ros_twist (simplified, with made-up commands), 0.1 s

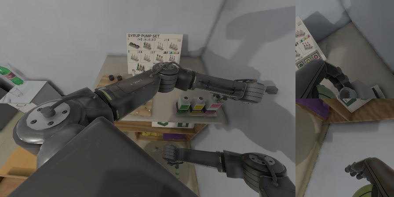R 241 -78 686, -36 -56 -75, 91 -4 -40, 96, tips 15 -12 123, 21 106 124, 4 106 125, -13 107 122, -28 104 102. L 593 -40 957, 13 -4 -99, -77 -63 -8, 21, tips 15 -29 124, 24 -64 125, 6 -65 125, -10 -43 56, -22 -41 51. Base. Head 37 53. Camera 83 45 1423, 47 36 -80, 61 -79 0

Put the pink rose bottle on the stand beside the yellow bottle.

right_twist: {linear: {x: 0.000, y: 0.000, z: 0.000}, angular: {x: 0.00, y: 0.00, z: 0.00}}
right_gripper: {position: 0.096}
right_thumb: {thumb_x: 0.000, thumb_y: 0.000, thumb_z: 0.000}
right_index: {index_x: 0.000, index_y: 0.000, index_z: 0.000}
right_middle: {middle_x: 0.000, middle_y: 0.000, middle_z: 0.000}
right_ring: {ring_x: 0.000, ring_y: 0.000, ring_z: 0.000}
right_little: {little_x: 0.000, little_y: 0.000, little_z: 0.000}
left_twist: {linear: {x: 0.019, y: 0.011, z: -0.012}, angular: {x: 0.00, y: 0.01, z: 0.16}}
left_gripper: {position: 0.006}
left_thumb: {thumb_x: 0.000, thumb_y: 0.000, thumb_z: 0.000}
left_index: {index_x: 0.000, index_y: 0.000, index_z: 0.000}
left_middle: {middle_x: 0.000, middle_y: 0.000, middle_z: 0.000}
left_ring: {ring_x: 0.000, ring_y: 0.000, ring_z: 0.000}
left_little: {little_x: 0.000, little_y: 0.000, little_z: 0.000}
cmd_vel: {linear: {x: 0.000, y: 0.000}, angular: {z: 0.00}}
head: {pan: 0.00, tilt: 0.00}
